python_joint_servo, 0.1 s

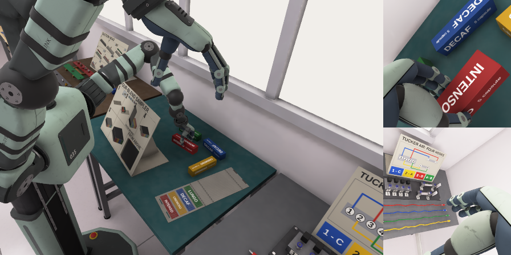R joints 156 -2 -3 23 29 -97 -28, 504 -215 1523, 0 0 -100, 100 0 0, 81, tips 13 -10 103, 18 89 104, 3 90 105, -11 90 102. L joints 130 47 26 116 58 11 22, 434 354 939, -14 -20 -97, -58 -78 24, 31, tips 14 -15 104, 18 -59 105, 3 -59 105, -11 -58 102. Torso joints 792. Base. Camera 549 -555 1689, -8 81 -59, 99 14 6
right.servo_j([2.721, -0.041, -0.045, 0.395, 0.502, -1.695, -0.484])
right.gripper.move(0.081)
right.move_thumb(0.013, -0.010, 0.103)
right.move_index(0.018, 0.089, 0.104)
right.move_middle(0.003, 0.090, 0.105)
right.move_ring(-0.011, 0.090, 0.102)
left.servo_j([2.264, 0.820, 0.456, 2.026, 1.020, 0.199, 0.378])
left.gripper.move(0.031)
left.move_thumb(0.014, -0.015, 0.104)
left.move_index(0.018, -0.059, 0.105)
left.move_middle(0.003, -0.059, 0.105)
left.move_ring(-0.011, -0.058, 0.102)
torso.move(0.792)
base.move(0.000, 0.000, 0.000)

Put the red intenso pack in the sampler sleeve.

right.servo_j([2.719, -0.042, -0.048, 0.385, 0.493, -1.703, -0.475])
left.servo_j([2.182, 0.661, 0.578, 2.021, 1.044, 0.163, 0.502])
left.gripper.move(0.017)
left.move_thumb(0.014, -0.032, 0.101)
left.move_index(0.018, -0.049, 0.103)
left.move_middle(0.003, -0.054, 0.104)
left.move_ring(-0.010, -0.055, 0.102)
torso.move(0.791)
